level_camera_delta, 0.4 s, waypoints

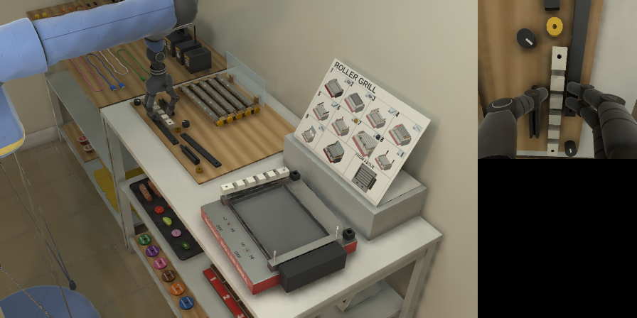R -303 1243 1821, -1 100 0, -85 -1 -53, 33, tips 0 -29 177, 15 27 178, -15 26 178. Base. Camera 2160, 0 63 78, 100 0 0

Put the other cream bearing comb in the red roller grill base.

R500501500500500500492t500505500i500496500m500496500 B500500500
